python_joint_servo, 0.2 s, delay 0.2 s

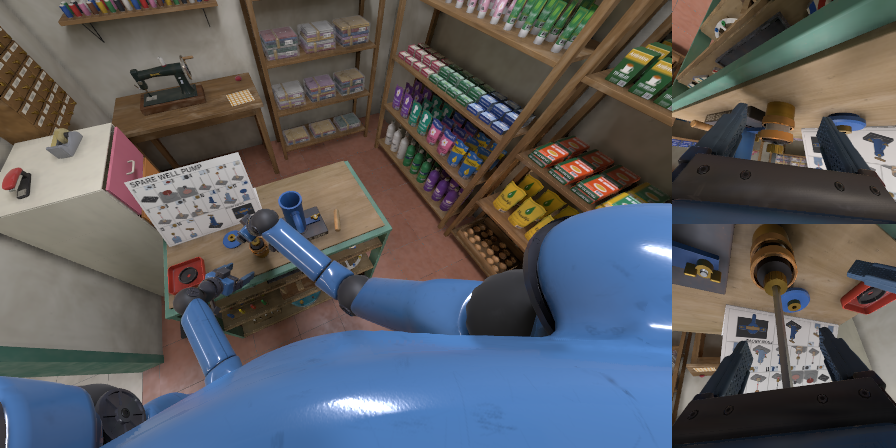R joints -38 24 78 5 -62 -7, 576 195 198, 46 45 -77, -70 71 0, 82. L joints 28 -8 95 42 -70 -72, 476 265 80, 57 -41 -71, 58 82 0, 86. Torso joints 820. Base. Camera 96 -17 901, 51 -13 -85, -24 -97 0
right.servo_j([-0.666, 0.426, 1.355, 0.080, -1.088, -0.123])
right.gripper.move(0.082)
left.servo_j([0.483, -0.138, 1.665, 0.735, -1.214, -1.255])
left.gripper.move(0.086)
torso.move(0.820)
base.move(0.000, 0.000, 0.000)

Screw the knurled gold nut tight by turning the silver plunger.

right.servo_j([-0.676, 0.618, 1.202, 0.041, -1.417, -0.099])
right.gripper.move(0.030)
left.servo_j([0.358, -0.150, 1.723, 0.650, -1.105, -1.035])
left.gripper.move(0.066)
